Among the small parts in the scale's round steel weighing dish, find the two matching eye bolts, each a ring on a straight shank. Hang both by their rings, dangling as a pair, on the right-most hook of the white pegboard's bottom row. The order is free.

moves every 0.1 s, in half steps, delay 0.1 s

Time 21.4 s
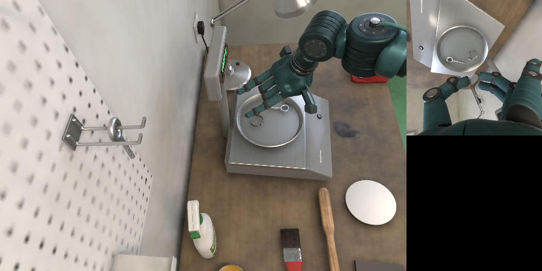C558 R528679387475596516409482464016t500482629i535599632m512516631r488515630l465598633

R511572557498466476500
R505574556496466476500
R502572552494466479500
R498574551493464479500
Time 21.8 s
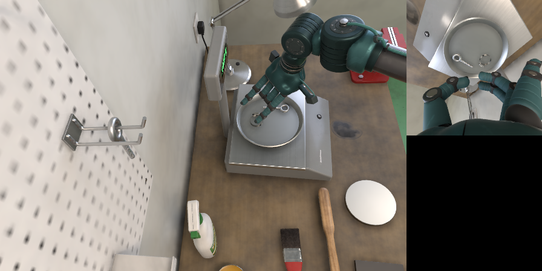C558 R530694397488599509418495443016t500482629i535599632m512516631r488515630l465598633

R496572547491464481500
R490566540492466485500
R491552532494474489500
R493536519495482493500
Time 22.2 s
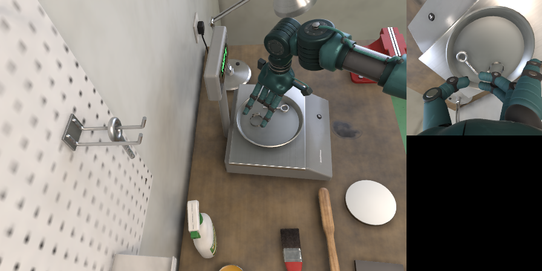C558 R529706406498600502433500426016t500482629i535599632m512516631r488515630l465598633

R493522509497488494500
R497510505
hold
hold
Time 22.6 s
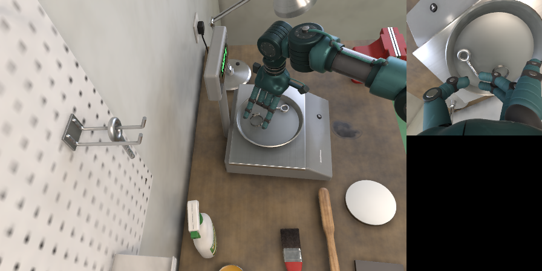C558 R528709407500600500437500422016t500482629i535599632m512516631r488515630l465598633

hold
R500500500500494500500
R500502500500486500500
R500506500500474500500
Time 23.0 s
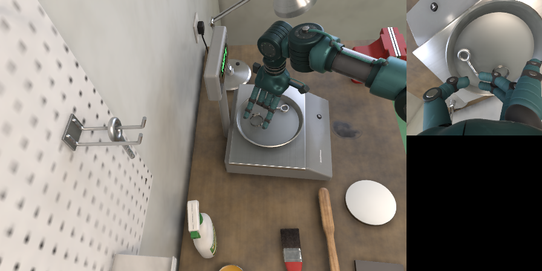C558 R528710407500600500440500420016t500482629i535599632m512516631r488515630l465598633

R500508500500466500500
R500510500500462500500
R500512500500460500500
R498514500500458500500
